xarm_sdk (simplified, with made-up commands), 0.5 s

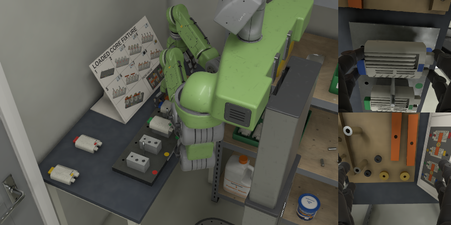R 452 -412 141, 0 0 -100, 100 1 0, 126, tips 18 -74 147, 18 74 147, -18 74 146, -18 -74 147. L 382 -219 78, 0 0 -100, -100 -5 0, 94, tips 19 62 147, 18 -47 147, -18 -63 148, -18 61 148. Base. Camera -235 961 1355, 34 -63 -70, -89 -46 -2
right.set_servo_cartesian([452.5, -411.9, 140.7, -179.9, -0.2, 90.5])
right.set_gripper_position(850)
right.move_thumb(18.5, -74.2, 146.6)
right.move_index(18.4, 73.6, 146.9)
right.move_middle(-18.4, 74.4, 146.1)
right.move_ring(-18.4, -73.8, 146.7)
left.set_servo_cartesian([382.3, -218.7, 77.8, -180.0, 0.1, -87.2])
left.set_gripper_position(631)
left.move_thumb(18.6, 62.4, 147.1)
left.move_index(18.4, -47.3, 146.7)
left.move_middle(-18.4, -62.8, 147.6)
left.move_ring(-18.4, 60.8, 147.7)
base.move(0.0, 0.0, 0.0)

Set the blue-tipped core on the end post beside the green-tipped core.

right.set_servo_cartesian([452.4, -411.4, 141.7, -179.9, -0.2, 90.5])
right.move_thumb(18.5, -74.6, 146.6)
right.move_index(18.4, 73.5, 147.0)
right.move_middle(-18.4, 74.8, 146.1)
right.move_ring(-18.4, -73.1, 146.8)
left.set_servo_cartesian([381.9, -219.0, 70.0, -179.9, 0.1, -87.3])
left.set_gripper_position(534)
left.move_thumb(18.6, 33.8, 147.9)
left.move_index(18.4, -5.2, 137.6)
left.move_middle(-18.4, -20.7, 147.4)
left.move_ring(-18.4, 20.2, 146.3)
base.move(0.1, 0.2, 0.0)
